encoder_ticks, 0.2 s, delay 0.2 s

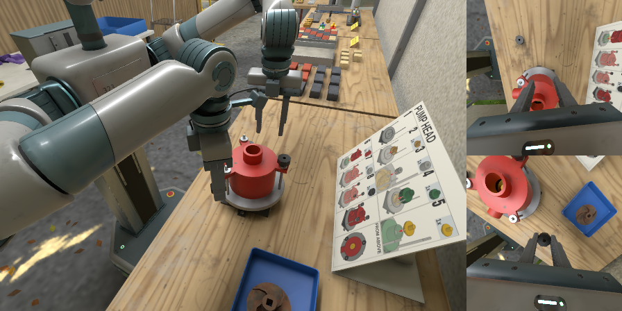R joints 105 37 -84 105 -74 102 -148, 562 -172 200, 0 0 -100, 62 -78 0, 32. L joints 122 24 -109 98 118 -82 -9, 582 83 198, 0 0 -100, 97 23 0, 51. Torso joints 631. Base. Camera 753 -444 586, -36 65 -67, 88 47 -2
3245,2467,1097,3246,1204,3204,369,32,3432,2317,812,3161,3387,1117,1944,51,631,0,0,2048

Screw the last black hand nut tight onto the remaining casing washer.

3249,2376,1097,3273,1220,3172,484,0,3498,2363,675,3300,3396,1246,2616,51,631,0,0,2048
